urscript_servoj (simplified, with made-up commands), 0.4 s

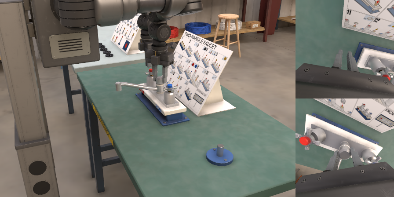R joints 89 -11 -109 88 -71 0 -28, 432 61 994, 0 0 -100, 59 -81 0, 35. L joints 94 40 -121 109 -63 -6 -23, 470 301 983, 0 0 -100, 1 -100 0, 15. Torso joints 885. Base. Camera -68 -1150 1505, 31 85 -42, 94 -35 -2
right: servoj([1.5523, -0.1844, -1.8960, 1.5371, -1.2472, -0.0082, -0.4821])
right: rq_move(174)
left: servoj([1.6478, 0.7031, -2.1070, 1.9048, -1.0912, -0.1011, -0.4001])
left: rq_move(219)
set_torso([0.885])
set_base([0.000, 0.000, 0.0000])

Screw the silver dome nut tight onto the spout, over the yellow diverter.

right: servoj([1.5483, -0.1853, -1.8940, 1.5312, -1.2518, -0.0099, 0.4942])
right: rq_move(254)
left: servoj([1.6476, 0.7030, -2.1068, 1.9022, -1.0912, -0.0992, -0.4024])
set_base([0.000, 0.000, 0.0002])
